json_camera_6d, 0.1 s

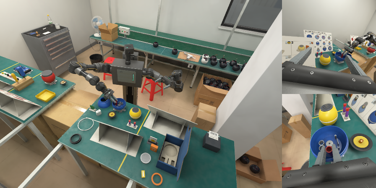R -256 72 1431, 67 70 25, -39 62 -68, 20. L 184 -89 1342, -81 42 -41, -59 -57 58, 110. Base. Camera 1140, 5 -73 -68
{"right": {"position": [-0.256, 0.072, 1.431], "rotation": [0.631, -0.360, -0.687, -0.391, 0.618, -0.682], "gripper": 0.020}, "left": {"position": [0.184, -0.089, 1.342], "rotation": [-0.012, -0.709, -0.705, -0.587, -0.566, 0.579], "gripper": 0.110}, "base": [0.000, 0.000, 0.000]}

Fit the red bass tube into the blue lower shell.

{"right": {"position": [-0.256, 0.075, 1.433], "rotation": [0.634, -0.352, -0.688, -0.391, 0.622, -0.679], "gripper": 0.035}, "left": {"position": [0.184, -0.089, 1.342], "rotation": [-0.012, -0.709, -0.705, -0.587, -0.566, 0.579], "gripper": 0.110}, "base": [0.000, 0.000, 0.000]}
